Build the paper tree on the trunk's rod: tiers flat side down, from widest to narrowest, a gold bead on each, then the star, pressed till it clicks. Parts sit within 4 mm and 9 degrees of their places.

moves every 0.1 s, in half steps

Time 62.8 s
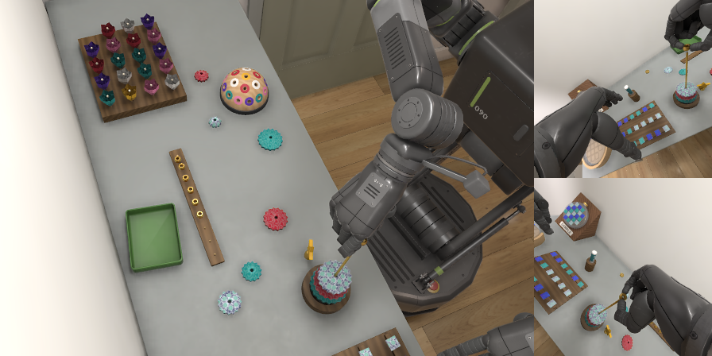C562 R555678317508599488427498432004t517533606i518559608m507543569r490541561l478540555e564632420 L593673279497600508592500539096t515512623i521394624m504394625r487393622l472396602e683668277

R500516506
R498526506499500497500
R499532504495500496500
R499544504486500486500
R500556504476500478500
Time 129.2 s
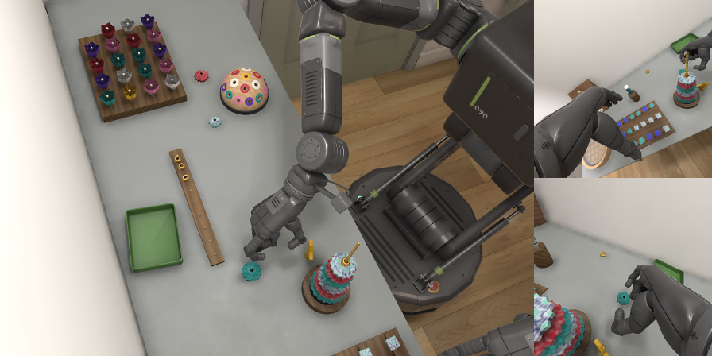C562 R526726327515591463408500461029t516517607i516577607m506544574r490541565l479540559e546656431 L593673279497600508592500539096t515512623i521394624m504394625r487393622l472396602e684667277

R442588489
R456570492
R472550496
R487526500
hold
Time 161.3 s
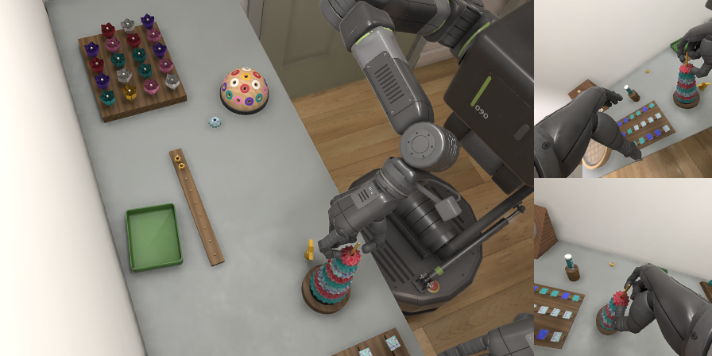C562 R555693317508593464402499478023t517520607i517573608m507543569r490541561l479540555e554647417 L593673279497600508592500539096t515512623i521394624m504394625r487393622l472396602e684667277

Rm500500505r500500503
R500498504l500500502
Rr500500502
Rm500500501r500500502l500500502
hold
R500496506t500502500i500497500r500499502l501499502
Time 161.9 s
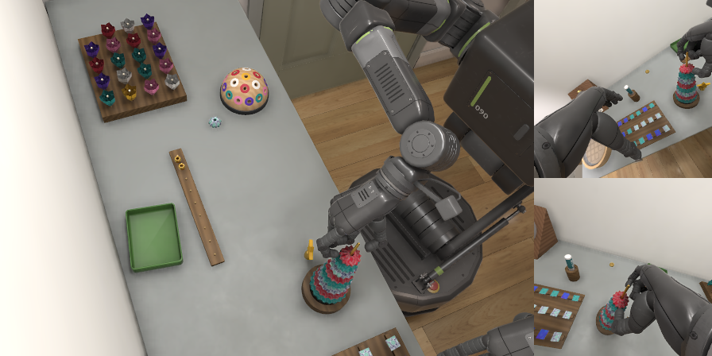C562 R555692318508593464402499478028t516516607i516577608m507543574r490541565l478540559e554647418 L593673279497600508592500539096t515512623i521394624m504394625r487393622l472396602e684667277

R497490520t501508500i501491500
R492484540t502512500i502489500
R484478567t500503499i500498499
R475476585t500506498i501494497m500500498r500500498l500500498
R458488591502498501500t500498500i500497500m500500501r499500500l500500499
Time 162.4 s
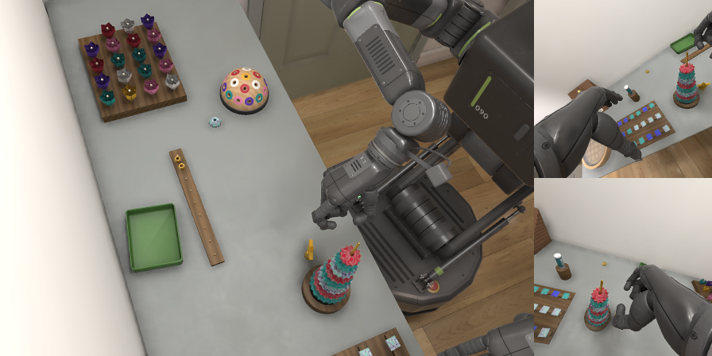C562 R551688330507593463402499478014t516526606i517567606m507543573r490540565l479539559e551645428 L593673279497600508592500539096t515512623i521394624m504394625r487393622l472396602e684667277

R442510587504496501500t500501501m500500501
R428534580508494503500t501501501r500500501l500500501
R421546569508494503500t501504500
R416552565509494503500t501505498i501494498m500500498r500500499l500500499
R419552564509492503500t500501500i500500499m500501500r500501500l501500500e487532559
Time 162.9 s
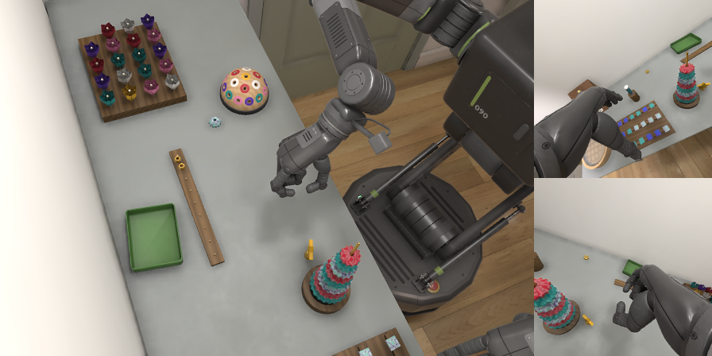C562 R533698348507595469404498473008t518529606i518562607m507543573r490540566l479539559e545653448 L593673279497600508592500539096t515512623i521394624m504394625r487393622l472396602e684667277

R419552564511492504500i500501500l500500501
R419552564511492504500t500499501r500500501l500500501
R417554563511492504500
R420552562511492504500
R417552563511492506500
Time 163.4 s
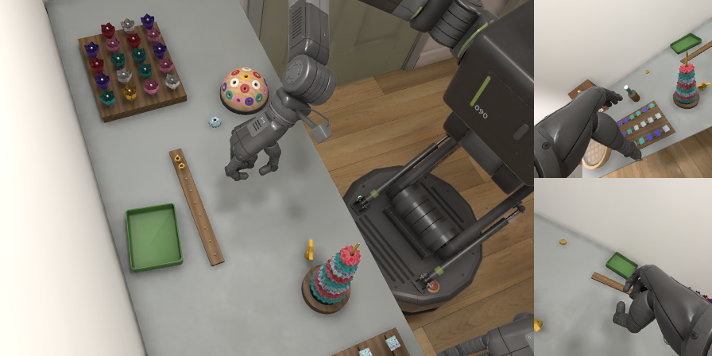C562 R513711363506598479406498466011t518529607i518565608m507544574r490540566l479539560e543661460 L593673279497600508592500539096t515512623i521394624m504394625r487393622l472396602e684667277

R419552564509492505500
R419554564509494503500
R420552562508496503500e499528525
R420552560505496504500e501522522
R421556558503498503500e500524517
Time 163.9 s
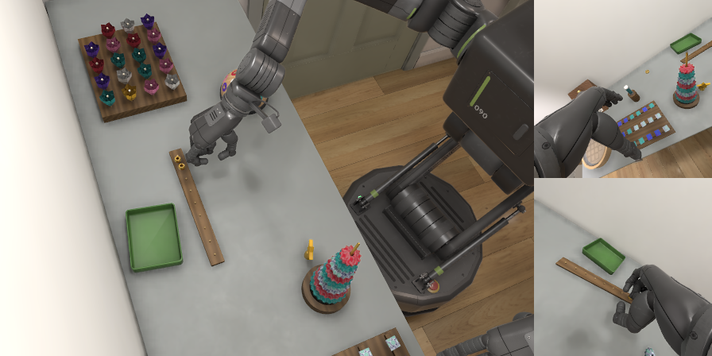C562 R493725379504599486408498462011t518529607i518565608m507544574r490540566l479539560e543668468 L593673279497600508592500539096t515512623i521394624m504394625r487393622l472396602e684667277

R426560550e497530508
R435564538502500501500
R451556524
R468540512
R485520505
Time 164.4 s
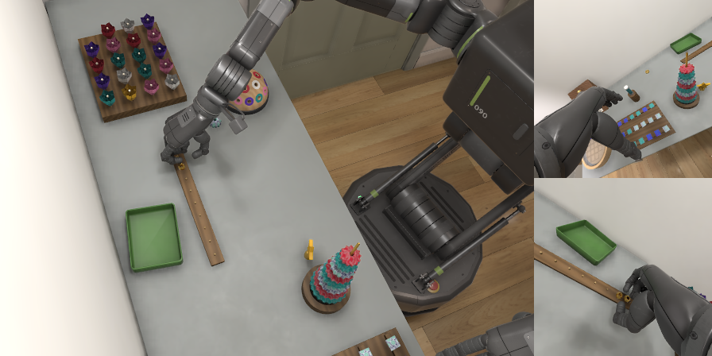C562 R480738386504599487408498461011t518529607i518565608m507544574r490540566l479539560e542675468 L593673279497600508592500539096t515512623i521394624m504394625r487393622l472396602e684667277

hold
hold
hold
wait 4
R503496499
hold
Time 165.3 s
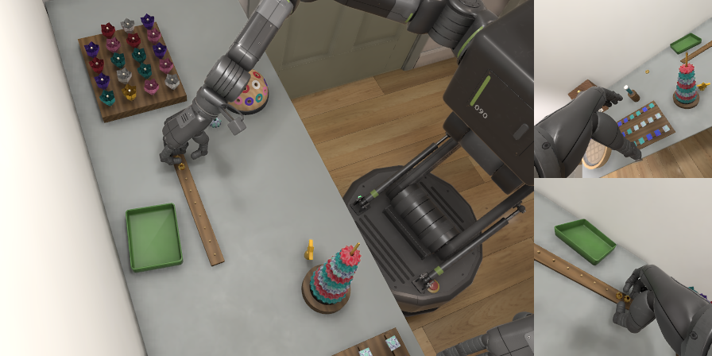C562 R480739385503599487408498461011t518529607i518565608m507544574r490540566l479539560e541675468 L593673279497600508592500539096t515512623i521394624m504394625r487393622l472396602e684667277

hold
hold
R492504497
R485512494
R486522493
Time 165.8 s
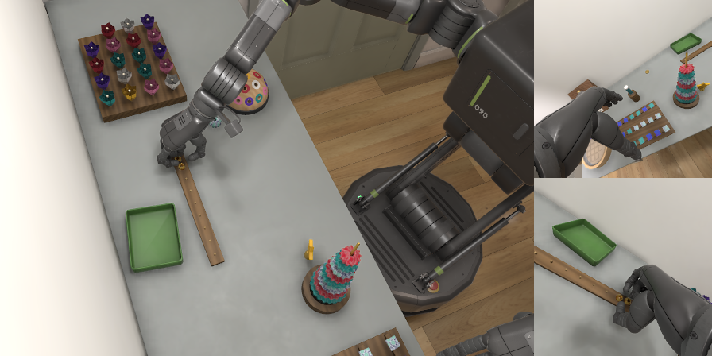C562 R478740384504599487408498461011t518529607i518565608m507544574r490540566l479539560e541676466 L593673279497600508592500539096t515512623i521394624m504394625r487393622l472396602e684667277

R489528496
R496526499
R499522502
R502512501
hold
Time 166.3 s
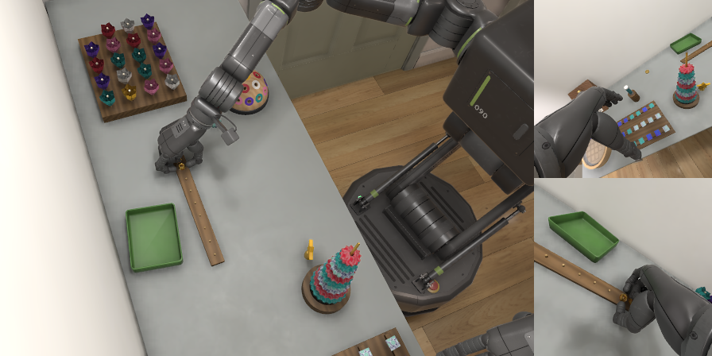C562 R477746384503599487408498461011t518529606i518565608m507544574r490540566l479539560e540679464 L593673279497600508592500539096t515512623i521394624m504394625r487393622l472396602e684667277

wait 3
Rt500503500i500497500
Rt500505500i500495500
hold
Ri501495500
Rt500499500i500499500
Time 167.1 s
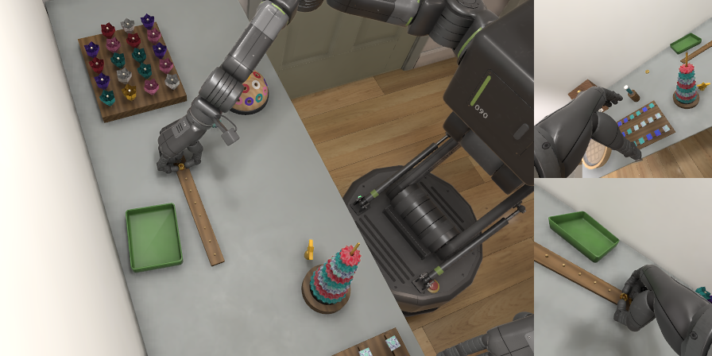C562 R477746384503599487408498461004t518533606i518560608m507544574r490540566l479539560e540679464 L593673279497600508592500539096t515512623i521394624m504394625r487393622l472396602e684667277

Rt500499499i500498499m500499498r500500498l500500499
Rm500500497r500500497l501500497
R502498501t500502499i500497499
R502494501m500500497r500500497
R502476501m500500497l500501498
R505452498r500501498
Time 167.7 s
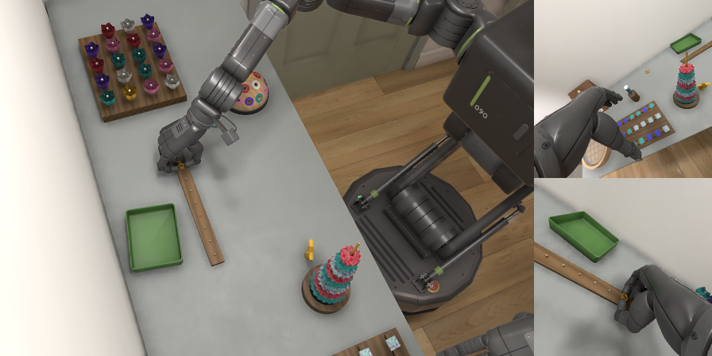C562 R477745384504599487408498461004t518533606i518559608m507544570r490540563l479539557e540678464 L593673279497600508592500539096t515512623i521394624m504394625r487393622l472396602e684667277

R518426485t500501500r500501498
R536412473l500500499
R558410453
R573418441 L502498501
R581426432e504452472
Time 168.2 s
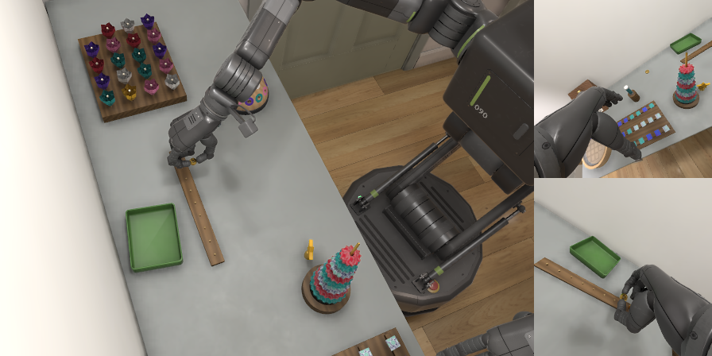C562 R486726376503599486408498461004t518533606i518559608m507544569r490541561l478540555e541670464 L593673279497600508592500539096t515512623i521394624m504394625r487393622l472396602e684667277

R580428433
R581428432
R582428434
R582428434
R582428434
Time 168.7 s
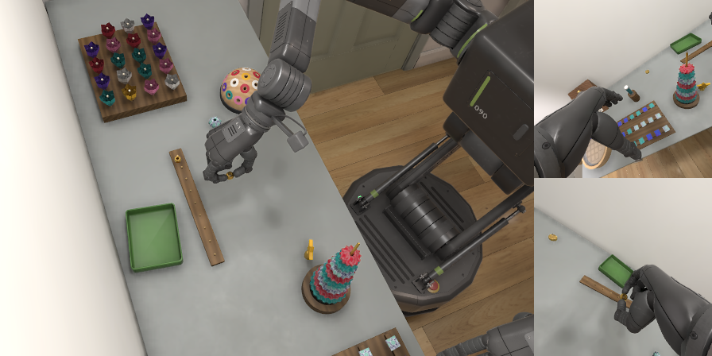C562 R506709359503599487408498462004t518533606i518559608m507544569r490541561l478540555e543659454 L593673279497600508592500539096t515512623i521394624m504394625r487393622l472396602e684667277

R580428433
R580428433
R580428433498500499500e523452436
R582428434
R582426434
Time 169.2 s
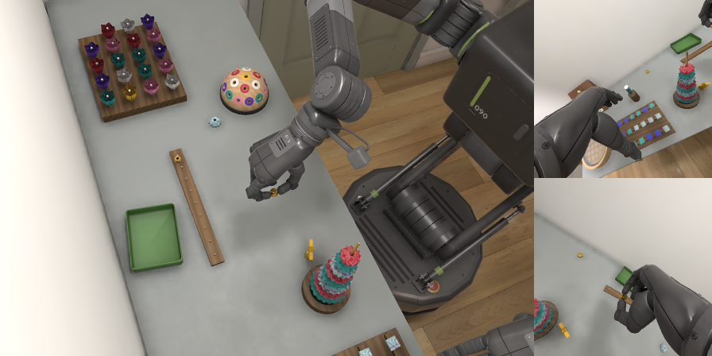C562 R525692343503599486408498462004t518533606i518559608m507544569r490541561l478540555e547648439 L593673279497600508592500539096t515512623i521394624m504394625r487393622l472396602e684667277

R581430436
R579434435
R582438432
R585456431
R582474434
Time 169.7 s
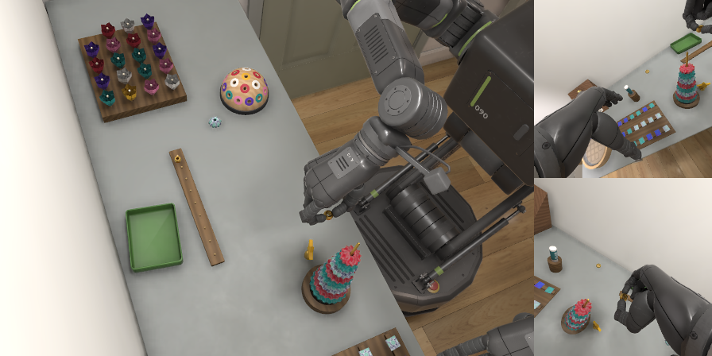C562 R545678326503599486408498462004t518533606i518559608m507544569r490541561l478540555e557640421 L593673279497600508592500539096t515512623i521394624m504394625r487393622l472396602e684667277

R564494449
R545502465
R523506485
R510502495
hold
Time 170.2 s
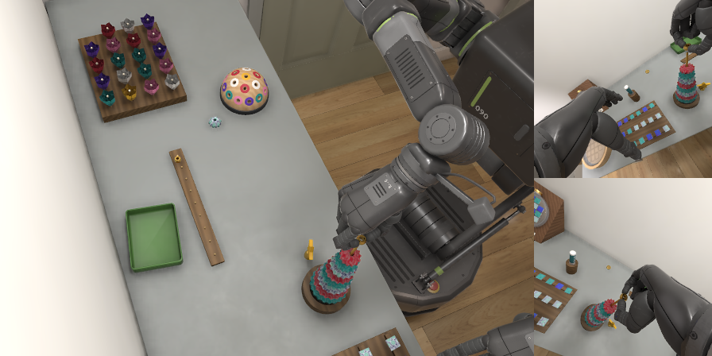C562 R555678317503599486408498462004t518533606i518559608m507544569r490541561l478540555e562639412 L593673279497600508592500539096t515512623i521394624m504394625r487393622l472396602e683667277

hold
hold
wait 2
R500498506
hold
R498498506
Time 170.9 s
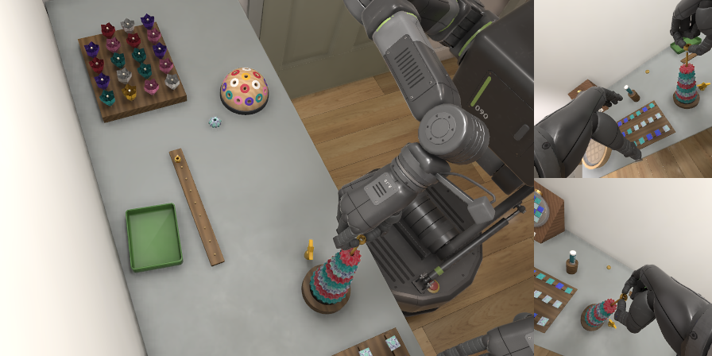C562 R555678317504599486408498462004t518533606i518559608m507544569r490541561l478540555e562639413 L593673279497600508592500539096t515512623i521394624m504394625r487393622l472396602e684667277

hold
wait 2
R503506503
R504516501
R503524503
R501528503
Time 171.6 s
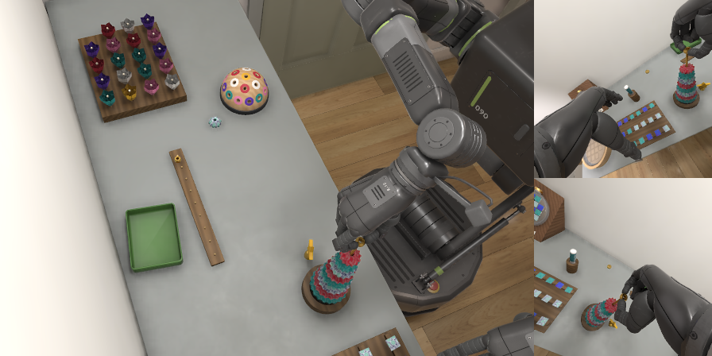C562 R555681317503599486408498461004t518533606i518559608m507544569r490541561l478540555e562640412 L593673279497600508592500539096t515512623i521394624m504394625r487393622l472396602e684667277

R500540504e494510498
R501552503
R499548502
R501534503
R500516504
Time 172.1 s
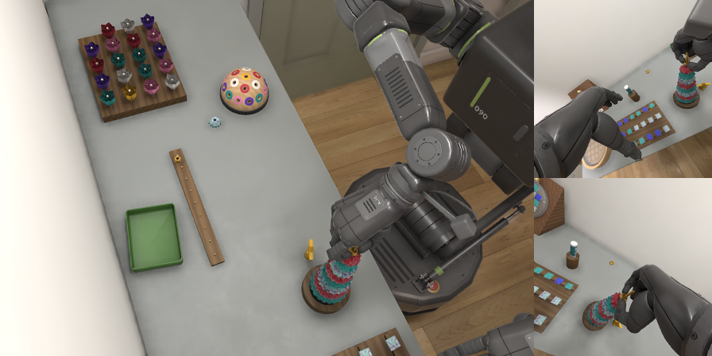C562 R555691317503599486408498462004t518533606i518559608m507544569r490541561l478540555e560643412 L593673279497600508592500539096t515512623i521394624m504394625r487393622l472396602e683667277

hold
hold
hold
R499496502i500499499
R498492506t500501500i500499500
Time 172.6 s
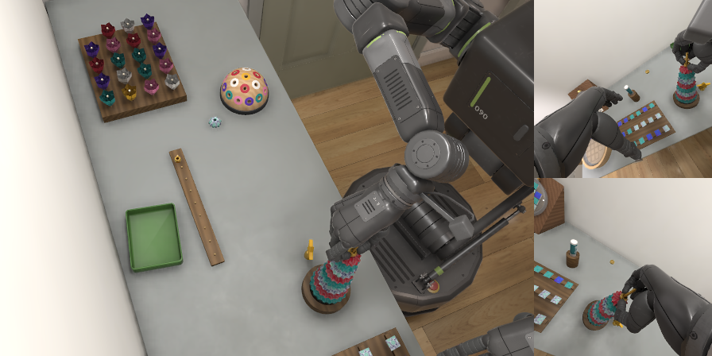C562 R555692317503599486408498462004t518533606i518560608m507544569r490541561l478540555e559643412 L593673279497600508592500539096t515512623i521394624m504394625r487393622l472396602e683667277

R493488519t500499500i500501500
R486484538t500498500i500502500
R474478565t500497500i500503500
R465478585t499495501i499505500m500500501r500500501l500500501
R456490597500502500500t499491500i499510499m500500503r500500502l500500502
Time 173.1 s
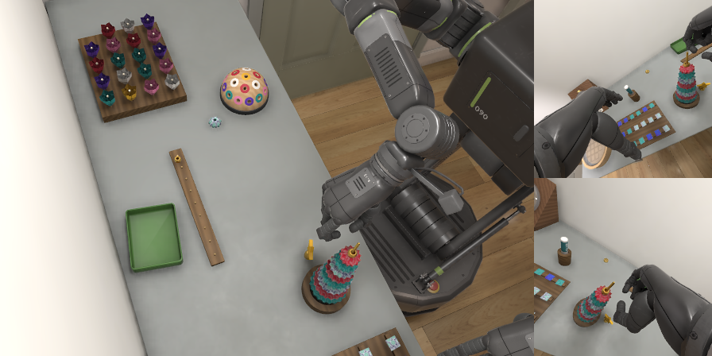C562 R551689325503599486408498462008t518530607i518562608m507544569r490541561l478540555e555642423 L593673279497600508592500539096t515512623i521394624m504394625r487393622l472396602e683667277

R451508599500504500500t499493500m500500504r500500503l501499503
R447528598498508499500m500500504
R446540595499510497500r500500502l501499502e472524588
R447548593499512497500r500500502l500500502e477526585
R446550595498514499500e482530585
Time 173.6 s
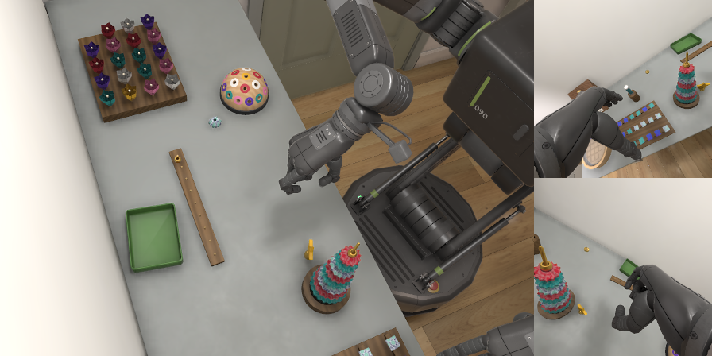C562 R538695350503599484405498468020t517523607i517572607m507544574r490541565l479539559e548646445 L593673279497600508592500539096t515512623i521394624m504394625r487393622l472396602e684667277

R447550593498514499500e486532584
R444550594498514499500
R445548593498514499500
R447548593498516499500
R447548591498516499500
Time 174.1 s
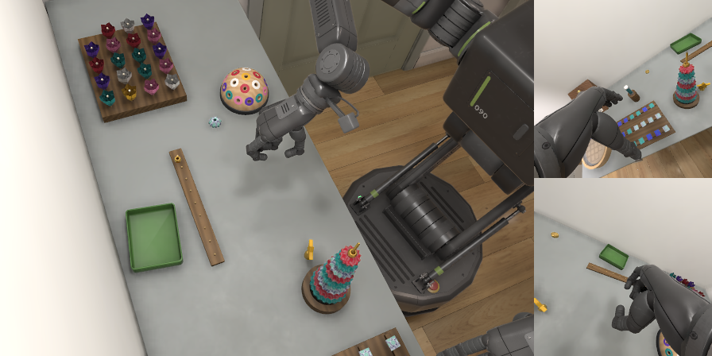C562 R525706370502598482402498478020t517523607i517572607m507544574r490541565l479539560e546655466 L593673279497600508592500539096t515512623i521394624m504394625r487393622l472396602e684667277

R445550593498516499500
R445548591496514499500
R445550593498512499500e519540577
R446548595498512499500
R447548591498510499500
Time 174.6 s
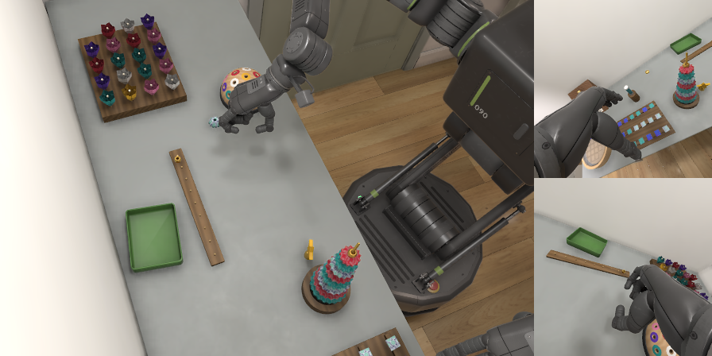C562 R511720395501598480400499491020t517523607i517572607m507544574r490541565l479539560e549665485 L593673279497600508592500539096t515512623i521394624m504394625r487393622l472396602e684667277

R446550589498508499500
R445554586500506500500
R448560577
R454562562
R463556542
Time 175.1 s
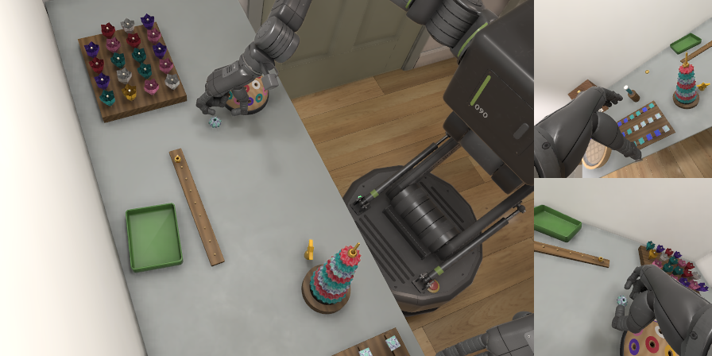C562 R498734414501598479400499495020t517523607i517572607m507544574r490541565l479539560e555675497 L593673279497600508592500539096t515512623i521394624m504394625r487393622l472396602e684667277

R477542523
R490522509
R497506503
hold
hold
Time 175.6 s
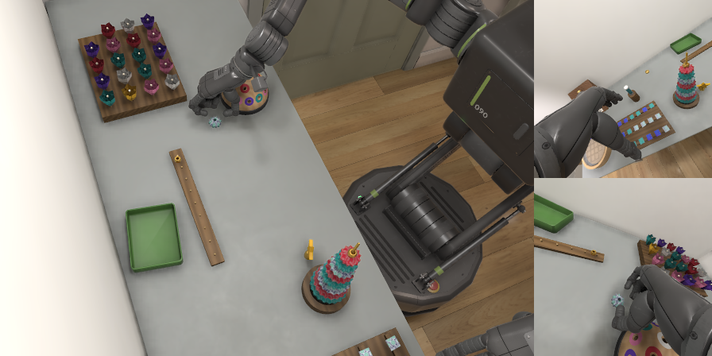C562 R494740417500598479400499495020t517523607i517572607m507544574r490541565l479539560e555677497 L593673279497600508592500539096t515512623i521394624m504394625r487393622l472396602e684667277

hold
hold
hold
R503496497
hold
R503496497
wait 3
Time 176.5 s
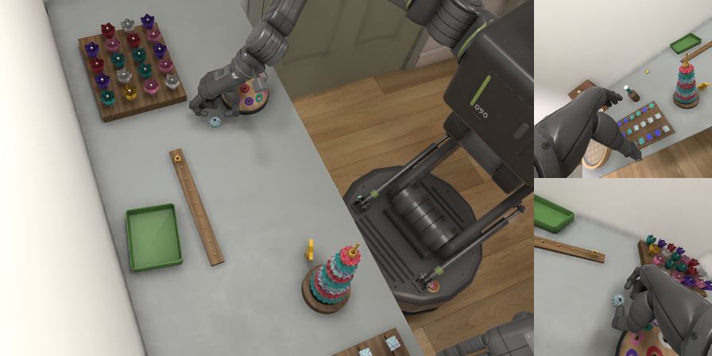C562 R494740416500598479400499495020t517523607i517572607m507544574r490541565l479539560e555676497 L593673279497600508592500539096t515512623i521394624m504394625r487393622l472396602e684667277

R499512502
R497526501e493498491
R499534502
R500528500
R502516501
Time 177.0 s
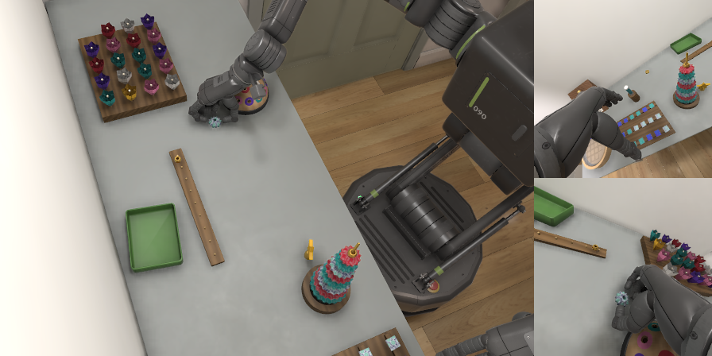C562 R494746416500598479400499495020t517523607i517572607m507544574r490541565l479539560e554677496 L593673279497600508592500539096t515512623i521394624m504394625r487393622l472396602e683667277

hold
hold
hold
hold
Rt501505500i500496501
hold
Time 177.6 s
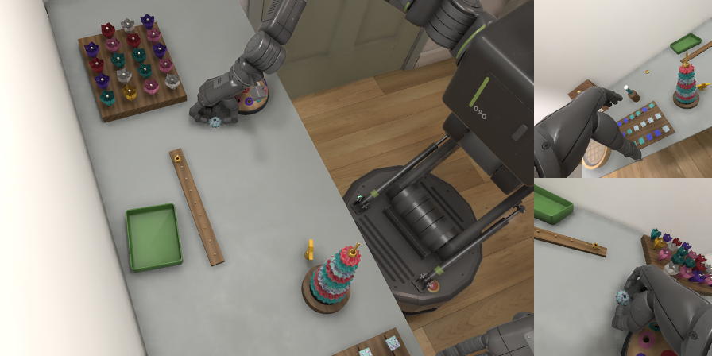C562 R494747417500598479400499495017t517525607i517570608m507544574r490541565l479539560e554677496 L593673279497600508592500539096t515512623i521394624m504394625r487393622l472396602e683667277

Ri500495501
Ri501495500
Rt499498499i500498499
Rt500500498i501497498m500500498r500500498l500500498
Rt500501498m500500497r500500497
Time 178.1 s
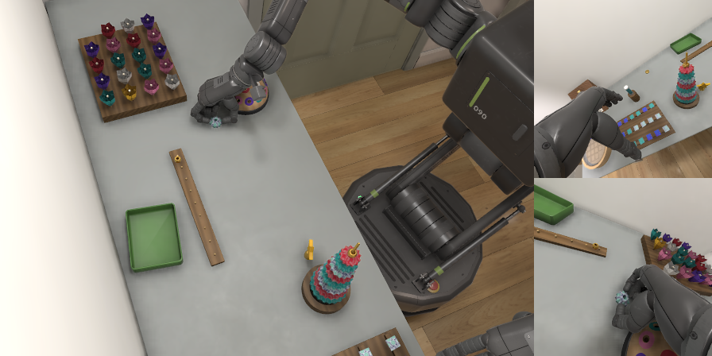C562 R494747417500598479400499495015t517525606i518566607m507544573r490541565l479539559e554677496 L593673279497600508592500539096t515512623i521394624m504394625r487393622l472396602e683667277

Rt500504499i500498499l501500497
Rm500500497r500500497
Rm500500497r500500497l501501498
Ri500497499m500500497l500500498
R502494501m500500497r500501498l500501498
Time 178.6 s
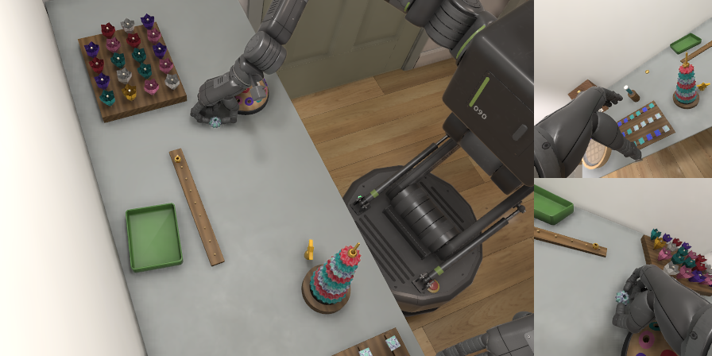C562 R494747417500598479400499495014t517526606i517567607m507544568r490541561l479540555e554677496 L593673279497600508592500539096t515512623i521394624m504394625r487393622l472396602e683667277

R502478501
R503458497
R510432484
R522418468
R535418445500498500500
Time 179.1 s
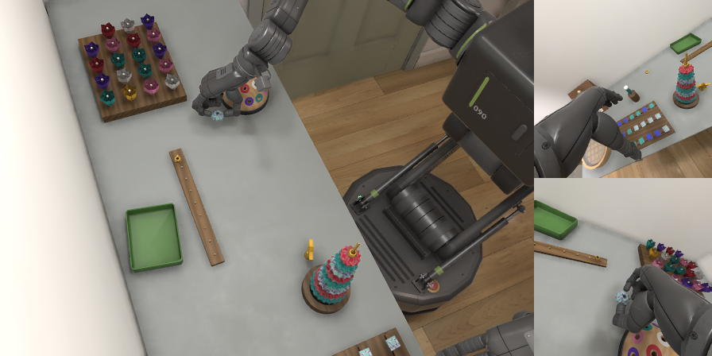C562 R496734413500598479400499495014t517526606i517567608m507544567r491541560l479540554e554675496 L593673279497600508592500539096t515512623i521394624m504394625r487393622l472396602e683667277

R547426425500496500500
R554434416500496500500e476458449
R555436414500494500500e476454442
R554436416500494500500e479452437
R554438416500494500500
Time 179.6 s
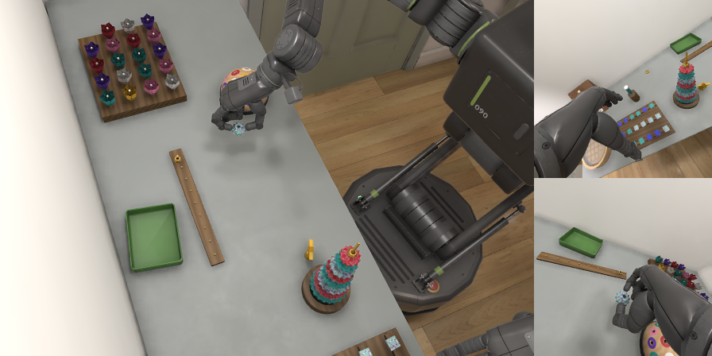C562 R509718393501598479400499491014t517526606i517567608m507544567r491541560l479540554e549665484 L593673279497600508592500539096t515512623i521394624m504394625r487393622l472396602e684667277

R554436416500494500500
R555436414500492500500
R554436416498492499500
R554436416498492499500
R554436416500494500500e501450422
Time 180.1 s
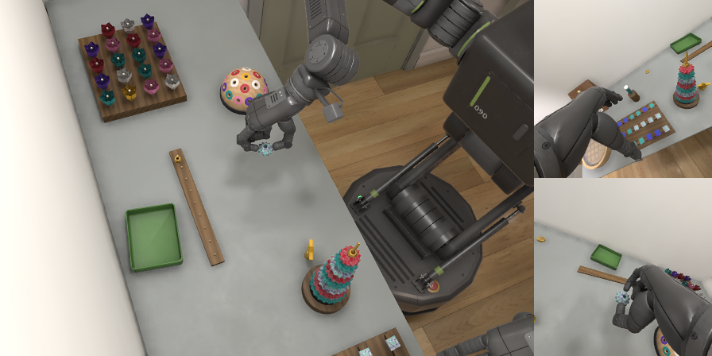C562 R521703372502598479401499485014t517526606i517567608m507544567r491541560l479540554e546655468 L593673279497600508592500539096t515512623i521394624m504394625r487393622l472396602e683667277

R554436416500494500500e507448417
R554438417500494500500
R554436416498494499500
R554438417500494500500
R552436417500494500500
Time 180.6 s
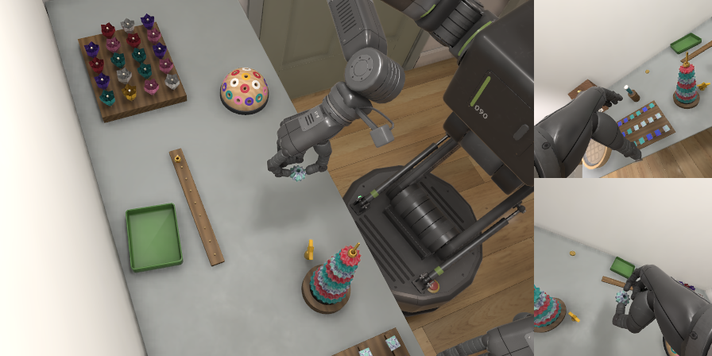C562 R533690353503598479402499481014t517526606i517567608m507544567r491541560l479540554e549644447 L593673279497600508592500539096t515512623i521394624m504394625r487393622l472396602e684667277

R552436417
R554438416498496499500
R557446414
R555454414e546474408
R554472416
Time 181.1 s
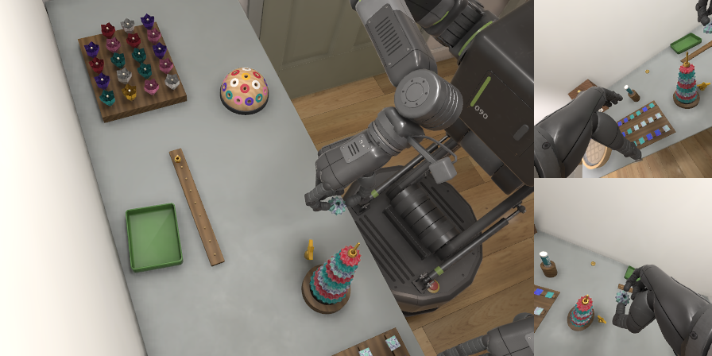C562 R548676329504598480402500478014t517526606i517567608m507544567r491541560l479540554e557637426 L593673279497600508592500539096t515512623i521394624m504394625r487393622l472396602e684667277

R550488421
R542502439
R529508457
R514504480
R507502494
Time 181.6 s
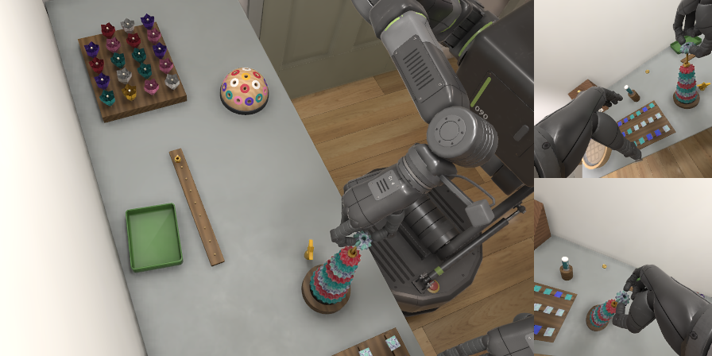C562 R555677317504598480402499478014t517526606i517567608m507544567r491541560l479540554e565637411 L593673279497600508592500539096t515512623i521394624m504394625r487393622l472396602e683667277

hold
hold
Rt501502499r499500499l500500499
hold
hold
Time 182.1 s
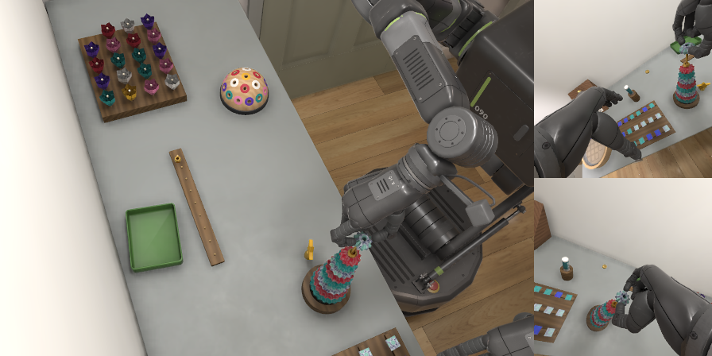C562 R555677317504598479402499478014t518526606i517567608m507544567r490541559l479540554e565637411 L593673279497600508592500539096t515512623i521394624m504394625r487393622l472396602e683667277

hold
hold
R500498506
hold
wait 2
R499504504
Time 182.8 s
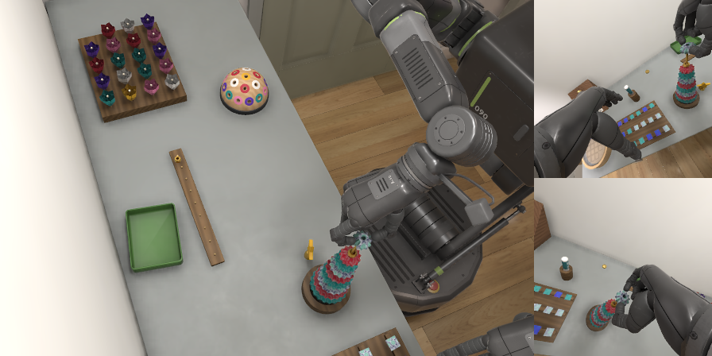C562 R555677317504598479402499478014t518526606i517567608m507544567r490541559l478540553e564637412 L593673279497600508592500539096t515512623i521394624m504394625r487393622l472396602e683667277

R499512504
R499520504
R499524504
R499532504
R501538503
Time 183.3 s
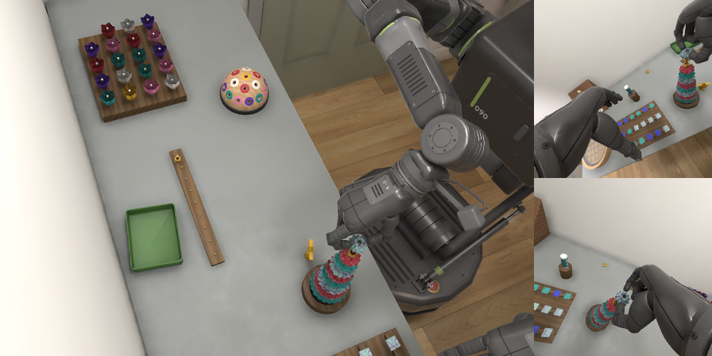C562 R555681317504598479402499478014t518526606i517567608m507544567r490541559l478540553e563639412 L593673279497600508592500539096t515512623i521394624m504394625r487393622l472396602e683667277

R501536503
R501528503
R500514504
hold
R501498503
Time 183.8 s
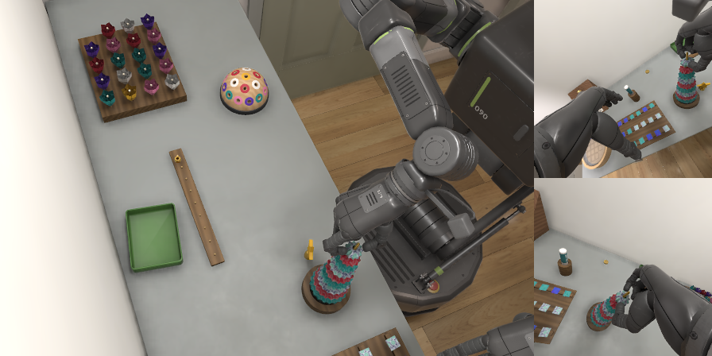C562 R555688317504598479402499478014t518526606i517567608m507544567r490541559l478540553e561641412 L593673279497600508592500539096t515512623i521394624m504394625r487393622l472396602e683667277

hold
hold
hold
R500496504i500498499
R500494504t500501500i500499500
R500492504t500499500i500501500
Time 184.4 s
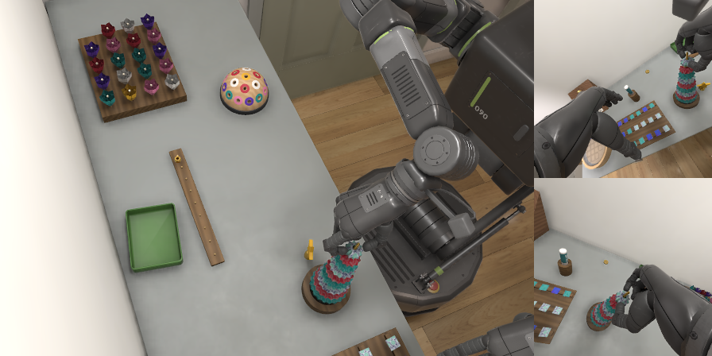C562 R555688318504598479402499478014t518526607i517567608m507544567r490541559l478540553e561641412 L593673279497600508592500539096t515512623i521394624m504394625r487393622l472396602e683667277

R501492503t500498500
R501490503t500497500i500503500
R501490503t499494500i499507500m500500503r500500502l500500502
Rm500500505
Rt498496500m500500506
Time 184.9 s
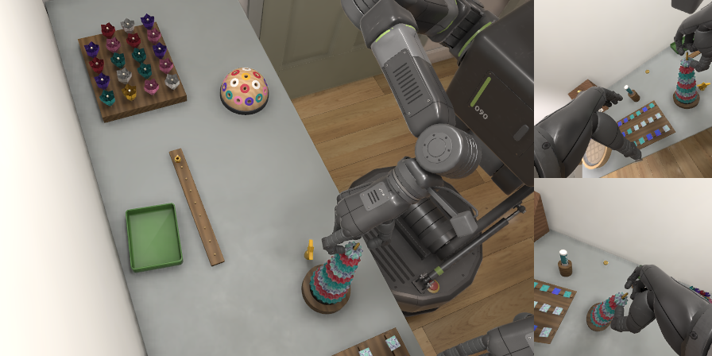C562 R555686317504598479402499478023t517520606i516574608m507544570r490541560l478540555e562640412 L593673279497600508592500539096t515512623i521394624m504394625r487393622l472396602e683667277

Rr500500502l500500502
Rm499500503r500500502
hold
R498494512t501505500i501495500r500499504l501499503
R493488531t501510500
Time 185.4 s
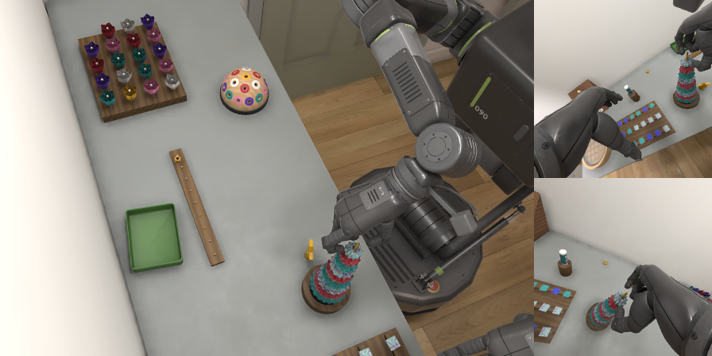C562 R555686318504598479402499478022t517521607i517572608m506544574r490541564l478540558e562640412 L593673279497600508592500539096t515512623i521394624m504394625r487393622l472396602e683667277

R486478557t501509500i501495500
R476474583i500495500
R462484597500498500500t500499500i500495500
R445506597502496501500t500498500e464504593
R430532585504496501500t500500499i500498500
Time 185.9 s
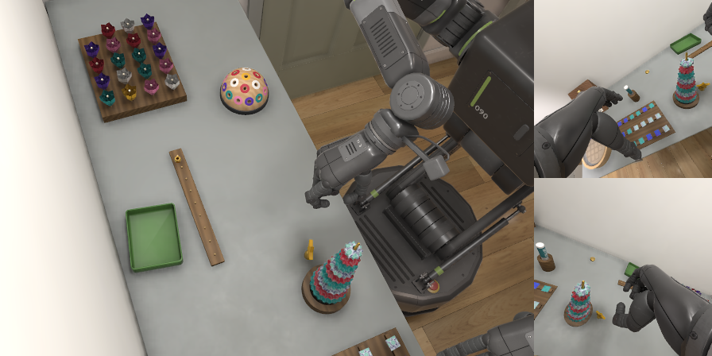C562 R546684338504598480403499477013t517527607i517566608m506544574r490540566l479539559e555639430 L593673279497600508592500539096t515512623i521394624m504394625r487393622l472396602e683667277

R421548575503494503500t500500499i500498499
R419558570501494503500t500503499i501495498m500500498r500500498l500500499
R417560570501494503500t500501500i500499499m500500501r500500501l501500500
R416558571503494503500t500503499i500498499m500500499r500500499l500500499
R417558570503492503500t500500501i499502501m500500502r500500501l500500501
